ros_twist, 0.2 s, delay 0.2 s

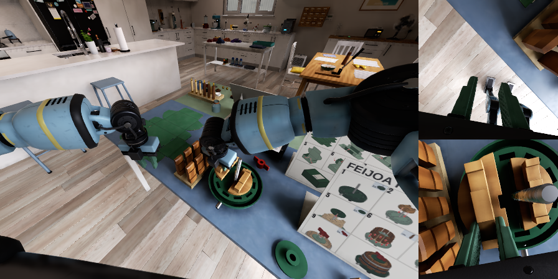R 524 2 139, 23 -13 -96, -50 -86 0, 21. L 475 267 171, 0 -1 -100, 6 -100 1, 31. Base. Camera 185 10 585, 73 9 -67, 12 -99 0

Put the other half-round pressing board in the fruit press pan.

right_twist: {linear: {x: -0.004, y: -0.004, z: -0.030}, angular: {x: 0.00, y: 0.00, z: 0.00}}
right_gripper: {position: 0.009}
left_twist: {linear: {x: 0.000, y: 0.000, z: 0.000}, angular: {x: 0.00, y: 0.00, z: 0.00}}
left_gripper: {position: 0.031}
cmd_vel: {linear: {x: 0.000, y: 0.000}, angular: {z: 0.00}}
